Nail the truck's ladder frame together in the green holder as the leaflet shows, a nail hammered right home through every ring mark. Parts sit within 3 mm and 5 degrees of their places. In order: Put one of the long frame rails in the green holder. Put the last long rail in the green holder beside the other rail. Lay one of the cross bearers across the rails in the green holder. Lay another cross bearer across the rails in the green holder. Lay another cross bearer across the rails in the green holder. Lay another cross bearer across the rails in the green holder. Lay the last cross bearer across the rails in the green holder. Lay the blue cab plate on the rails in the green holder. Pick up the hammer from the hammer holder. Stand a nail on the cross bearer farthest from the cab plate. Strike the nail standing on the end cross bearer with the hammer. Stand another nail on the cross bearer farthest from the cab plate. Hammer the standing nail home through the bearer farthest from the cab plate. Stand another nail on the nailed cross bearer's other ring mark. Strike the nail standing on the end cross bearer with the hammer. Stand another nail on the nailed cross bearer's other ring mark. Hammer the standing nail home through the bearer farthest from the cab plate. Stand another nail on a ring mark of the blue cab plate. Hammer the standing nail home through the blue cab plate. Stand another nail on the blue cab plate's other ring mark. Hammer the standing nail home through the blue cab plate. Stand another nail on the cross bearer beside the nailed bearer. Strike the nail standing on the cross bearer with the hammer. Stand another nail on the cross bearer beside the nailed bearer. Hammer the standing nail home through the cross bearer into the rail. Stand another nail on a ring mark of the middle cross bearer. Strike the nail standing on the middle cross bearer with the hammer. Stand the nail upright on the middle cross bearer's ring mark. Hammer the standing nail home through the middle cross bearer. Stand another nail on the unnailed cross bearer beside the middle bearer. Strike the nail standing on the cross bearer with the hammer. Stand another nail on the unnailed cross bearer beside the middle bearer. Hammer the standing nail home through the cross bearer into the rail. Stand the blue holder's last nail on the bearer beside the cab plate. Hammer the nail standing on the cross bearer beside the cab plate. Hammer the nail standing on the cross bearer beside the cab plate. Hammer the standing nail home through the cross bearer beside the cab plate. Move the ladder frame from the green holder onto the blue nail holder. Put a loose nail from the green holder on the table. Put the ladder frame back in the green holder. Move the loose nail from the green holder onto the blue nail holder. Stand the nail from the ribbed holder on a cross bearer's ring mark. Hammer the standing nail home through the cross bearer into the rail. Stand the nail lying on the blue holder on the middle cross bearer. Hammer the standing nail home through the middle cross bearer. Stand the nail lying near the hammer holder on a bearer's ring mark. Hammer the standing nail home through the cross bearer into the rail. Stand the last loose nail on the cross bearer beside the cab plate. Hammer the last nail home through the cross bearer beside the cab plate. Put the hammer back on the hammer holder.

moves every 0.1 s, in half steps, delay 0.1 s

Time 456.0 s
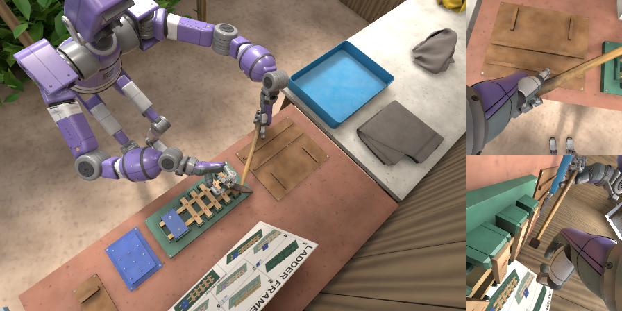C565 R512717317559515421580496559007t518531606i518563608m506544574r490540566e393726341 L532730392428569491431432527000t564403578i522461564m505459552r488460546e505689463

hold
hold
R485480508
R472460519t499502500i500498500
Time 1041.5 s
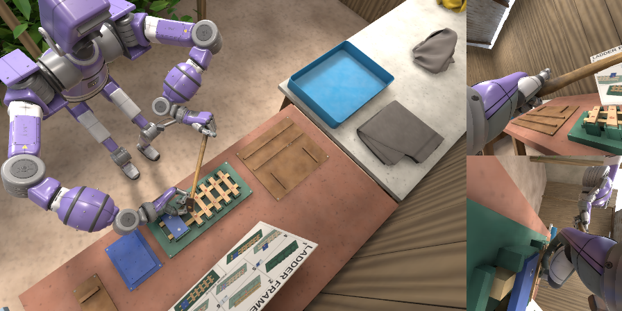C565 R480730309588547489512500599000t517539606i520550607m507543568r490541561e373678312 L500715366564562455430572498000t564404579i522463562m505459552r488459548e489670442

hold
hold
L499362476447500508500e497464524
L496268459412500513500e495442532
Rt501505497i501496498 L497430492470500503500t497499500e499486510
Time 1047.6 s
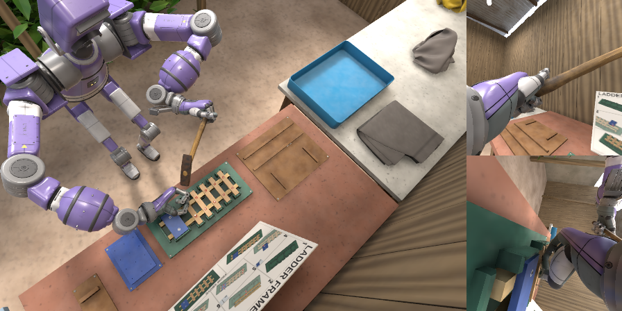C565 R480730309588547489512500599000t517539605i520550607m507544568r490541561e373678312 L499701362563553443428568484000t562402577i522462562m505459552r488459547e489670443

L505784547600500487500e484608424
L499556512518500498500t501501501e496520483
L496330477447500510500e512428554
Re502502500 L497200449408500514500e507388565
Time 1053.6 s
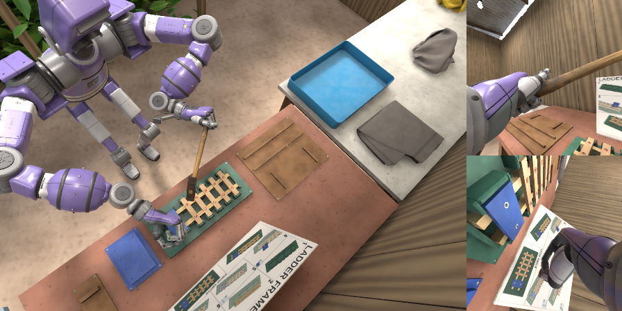C565 R472714271528541413595500531000t517539606i519551607m507544568r490541561e366667311 L499690360562545436428564474000t563402578i522463562m505459552r488459547e489665444

L510826551614500486500e495608433
Rt500501499 L505786547600502487500e482608424
L496552514518502498500e497522490
L492326479447500510500e512426552
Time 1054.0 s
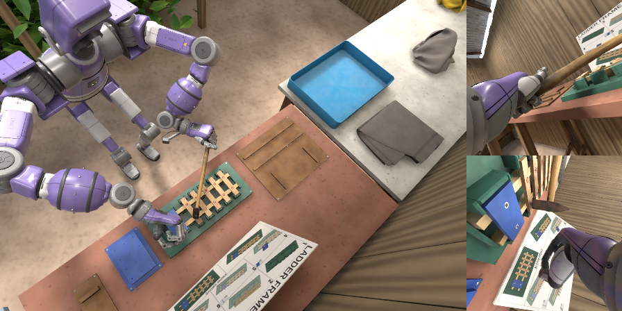C565 R472714271528541413595500531000t517539606i519551607m507544568r490541561e366667311 L501744369566568470433572515000t553394568i523461563m506461554r489465551e488682436

Re502500500 L496200449408500512500e507386563
L493202451402500509500t500501502e497408546
L496442498482500502500e502482516
L504688533565500491500t501501501e503556472
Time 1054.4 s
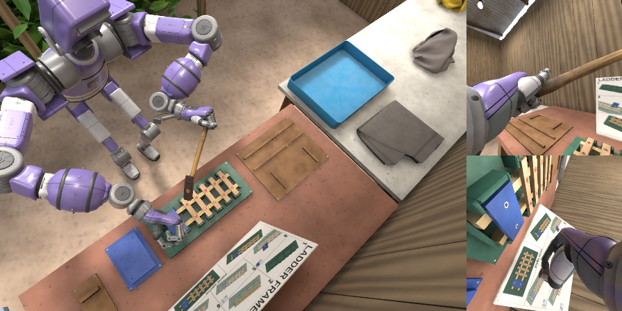C565 R472714271528541413595500531000t517539605i519551607m507544568r490541561e366667311 L499690360563545436428564475000t563403578i522463562m505459552r488459547e489666444

L508828551614500486500e495608433
L505790547602502487500e482608424
L499550512518502498500e497520490
L494350483455500509500e513434548
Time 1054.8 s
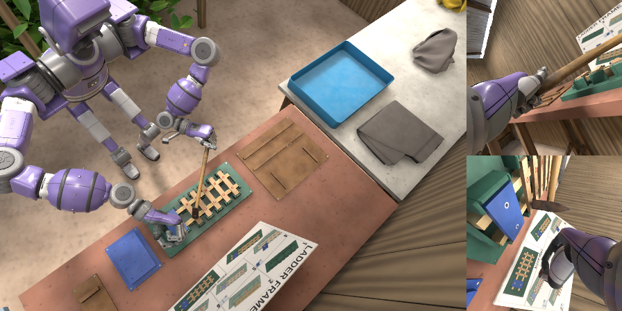C565 R472714271528541413595500531000t517539605i519551607m507544568r490541561e366667311 L500744369567568470433572516000t554393567i523461563m506461554r489465552e488682435

Rt501502500 L496334477457500507500e508424541
L497424490482502500500t499501502
Lt501502503
hold
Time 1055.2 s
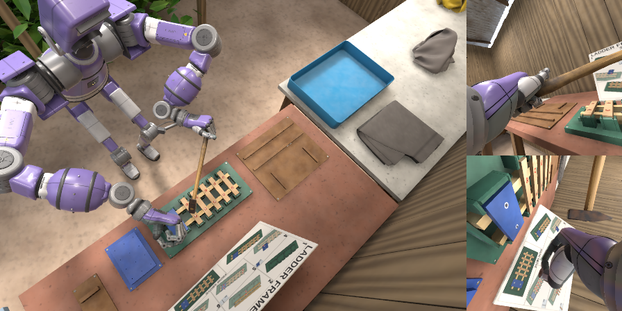C565 R472714271528541413595500531000t517539606i519551607m507544568r490541561e366667311 L500719365564561454430572499000t563403578i522463562m505459552r488459547e489673440

Rt500502499
Lt500501501
L498496500
hold
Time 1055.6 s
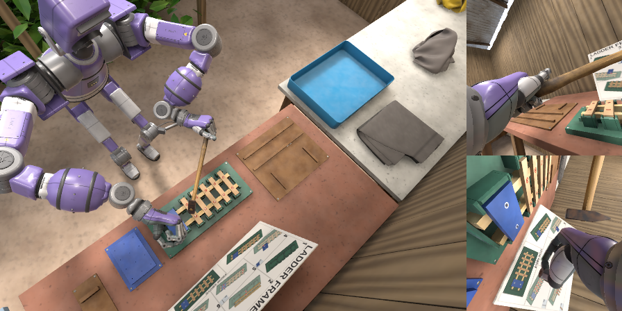C565 R472714271528541413595500531000t517539606i519551607m507544568r490541561e366667311 L500719365565561455431572499000t564404579i522463562m505459552r488459547e489672440

hold
R500500500 L500498500494500503500
hold
L500498502
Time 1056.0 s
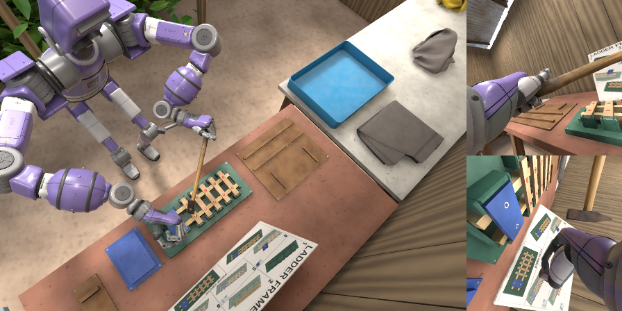C565 R472714271528541413595500531000t517539606i519551607m507544568r490541561e366667311 L500719365564562454430572499000t564404579i522463562m505459552r488459547e489672441

L499424488469500505500e499476512
L496292463422500510500e495440528
L495338473439500507500e497454524
L500582518524500499500e503528492
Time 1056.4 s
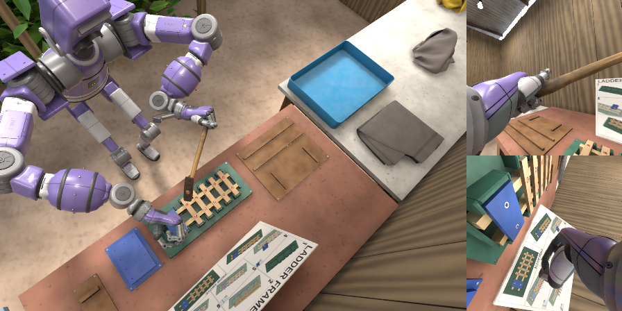C565 R472714271528541413595500531000t517539606i519551607m507544568r490541561e366667311 L499691360562545436428565476000t563402577i522462561m505459552r488459548e488664445

L507782543594500490500e503590452
L508838553616500487500e487622418
L500682534565502491500e487570450
L492430497477500506500e506470523
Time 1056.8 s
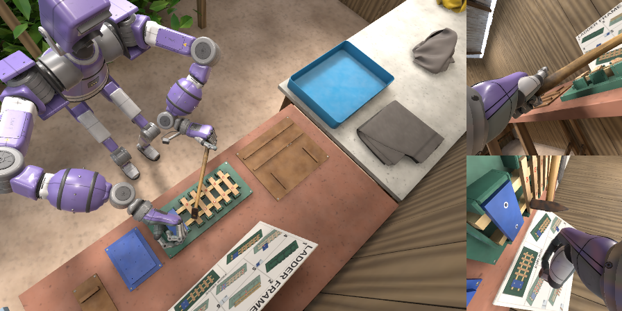C565 R472714271528541413595500531000t517539606i519551607m507544568r490541561e366667311 L501743369567568469433573515000t556395569i523461563m506461554r488464551e488682434

L494250461422500512500e511400562
Rt501501499 L494170443396500513500e501388561
L493300471435502507500t498500501
L500572518526502497500t501501501e500518496
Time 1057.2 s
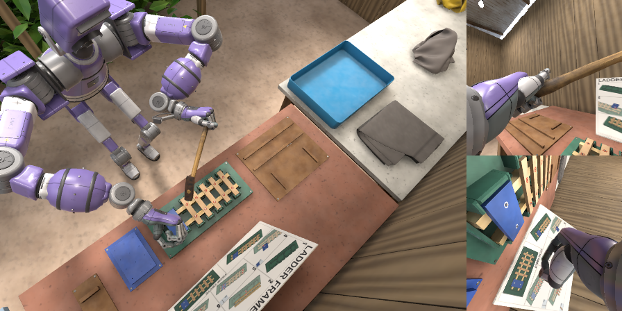C565 R472714271528541413595500531000t517539606i519551607m507544568r490541561e366667311 L499691360562545436427564475000t562402577i522462562m505459552r488459548e489665445

L509778543596500488500e500582448
L510838553618500485500e487620418
L500686534565502491500e487574450
L492420495475500505500e507466527
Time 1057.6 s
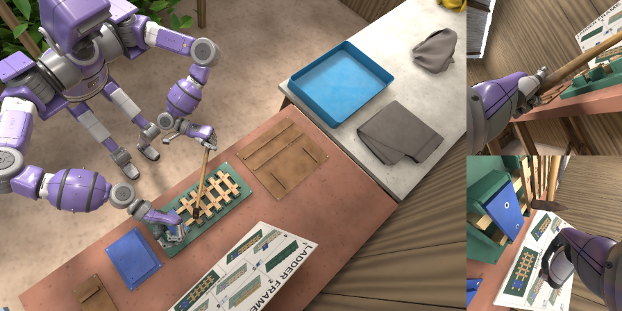C565 R472714271528541413595500531000t518539606i519551607m507544568r490541561e366667311 L501743369566568469433573515000t557395570i523461563m506461554r488464550e488682434

L494248463422500512500e511400562
L494174445396502513500t502504504e501386563
L493308471435502507500t498500501e498442534
L500578516527500495500t501501501e503524492
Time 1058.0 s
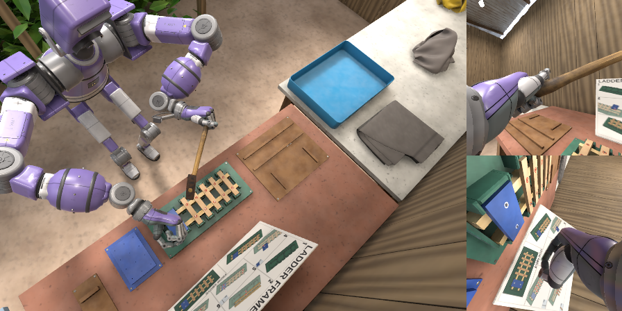C565 R472714271529541413595500531000t518539606i519551607m507544568r490541561e366667311 L499691360562545436427564475000t562402577i522462562m505459552r488459547e489664444

L509778543596500488500e500586448
L508834553616502487500e486622422
L500680534
L492422495477500506500e507466527
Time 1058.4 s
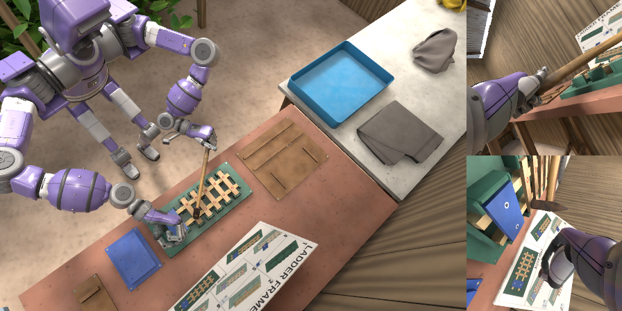C565 R472714271528541413595500531000t518539606i519551607m507544568r490541561e366667311 L501743369566568469433572515000t557395569i523461563m506461554r488464550e488683434

L494248461422500512500e511398562
L494170443394500513500e503384563
L495302471433500507500t498500501
L500578518527500495500t500501501e501522490
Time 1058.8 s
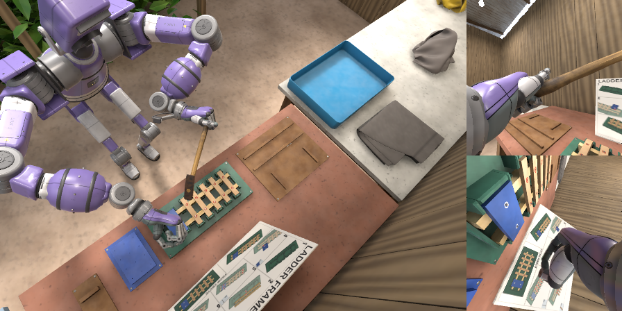C565 R472714271529541413595500531000t518539606i519551607m507544568r490541561e366667311 L499692360562545436427564475000t563402577i522462561m505459552r488459547e489665444

L507778543596502488500e499584450
Rt500502499 L508840553620502485500e487622420
L502678532563502491500t501501501
L494426497477500506500e507466527
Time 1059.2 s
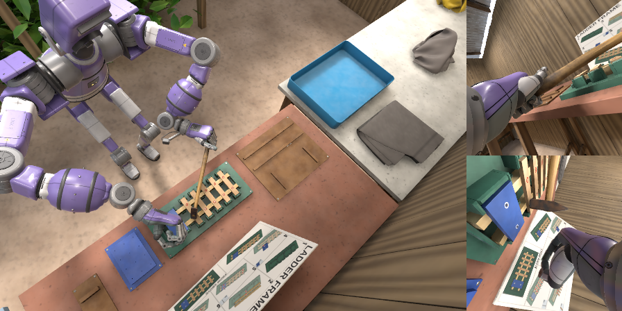C565 R472714271528541413595500531000t517539605i519551607m507544568r490541561e366667311 L500743369566568468433573515000t556395569i523461563m506461554r488464551e488683434

L496248463422498514500e511394562
L494172445394498513500e502386559
L493304471435500507500t498500501e498440534
L500580518528500497500t501501501e501524492
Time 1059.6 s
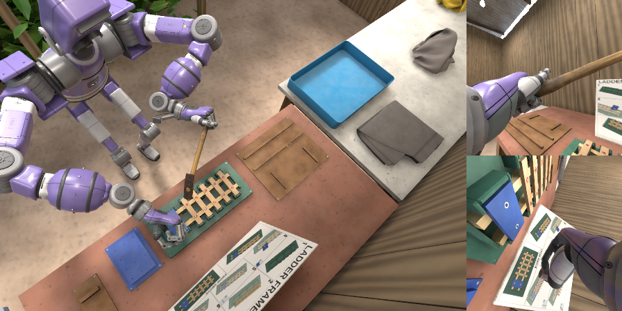C565 R472714271529541413595500531000t517539605i519551607m507544568r490541561e366667311 L499692360562545436427564475000t562402577i522462561m505459552r488459548e488664444

L509776543596502488500e499586450
L510838553618502485500e487620420
L500686532565502491500e488572448
L493422493477500506500e507470527
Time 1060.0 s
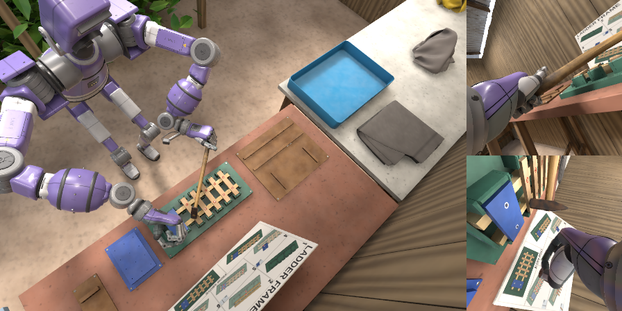C565 R472714271528541413595500531000t517539605i519551607m507544568r490541561e366667311 L501744369566568468433573515000t557395569i523461563m506461554r488464551e487683433

L496246461424498512500e515400568
L496168445394498513500e501382561
L493302471433500507500t499501501e497438530
L500584518528502497500t500501501e501524492
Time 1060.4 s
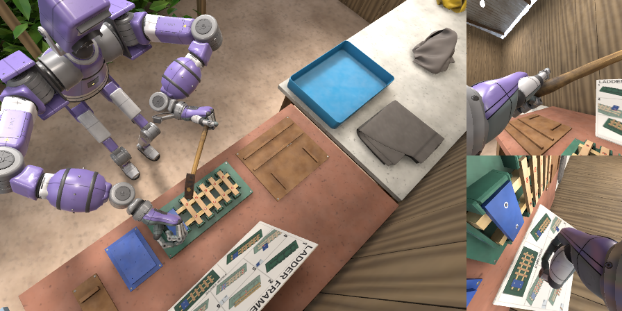C565 R472714271528541413595500531000t517539605i519551607m507544568r490541561e366667311 L499692360562545436427564475000t562401577i522462561m505459552r488459548e488665444

L509776543596502488500t502503503e499584450
L508836553618502485500e485622418
L500680532563500491500e487574450
L494430497477500506500e505474525
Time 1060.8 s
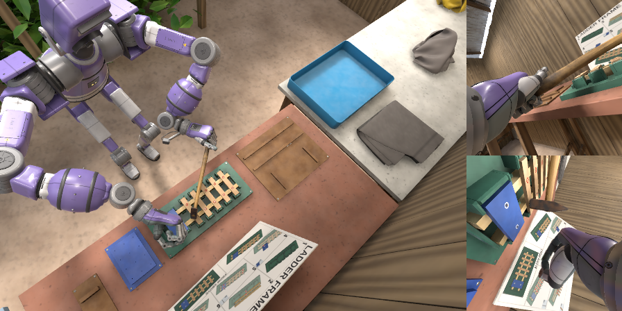C565 R472714271528541413595500531000t517539605i519551607m507544568r490541561e366667311 L500743369566568468433573515000t556395569i523461563m506461554r488464551e487683433

L496322477449500508500e514422554
L498374482469500505500
L498462496492500501500t500501501
Lt501502501
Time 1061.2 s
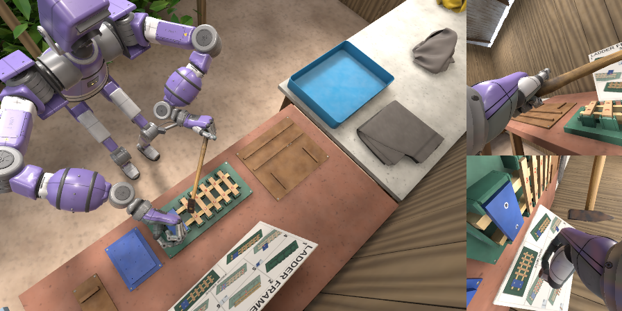C565 R472714271528541413595500531000t517539605i519551607m507544568r490541561e366667312 L500720365564562453430571498000t564403579i522463562m505459552r488459547e489673440

hold
L498498500498500500500
L498474496490500501500
Re500502500 L499360476447500508500e499458524
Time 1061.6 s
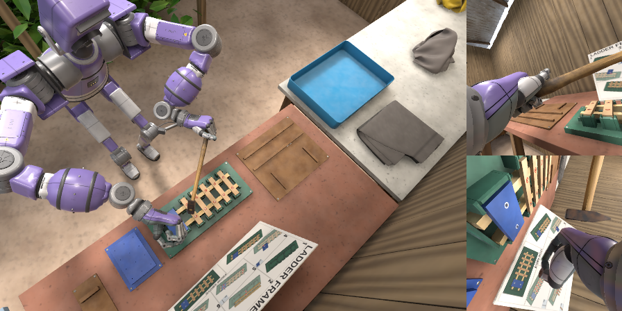C565 R472714271528541413595500531000t517539605i519551607m507544568r490541561e366667312 L500718365564561453430572498000t563404579i522463562m505459552r488459547e489672440

Rt500503500i500498500 L496278463416500511500e495436530
L497442494475500503500e499488508
L502694534565500493500e503562470
Rt501502499i501498499 L509822549610500488500e495608433
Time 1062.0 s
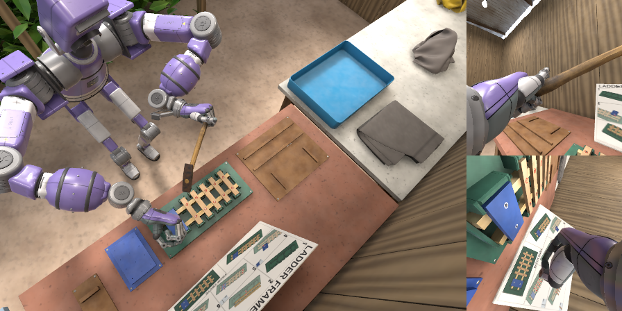C565 R472714271529541413595500531000t517540606i519551608m507544568r490541561e366667311 L500712363564558448429570491000t564403578i522463562m505459552r488459547e489670441

L505792547602500487500e481612419
L496558514520500498500e496522483
L494330481446500512500e514428556
Re500500500 L499200454406500514500e510386570
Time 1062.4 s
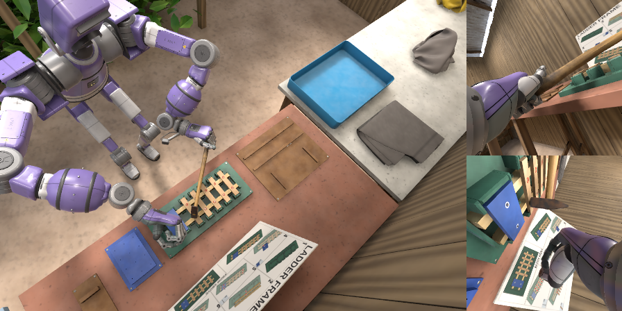C565 R472714271528541413595500531000t517540606i520551608m507544568r490541561e366667311 L500728366564564457430571502000t563403577i522463563m505459552r488459548e489676439

L493206451402500509500t499501502e497404546
L496442496482500502500e499484510
L504694533567500491500t501501501e501558468
Rt500501499 L508820551612500486500e495606433
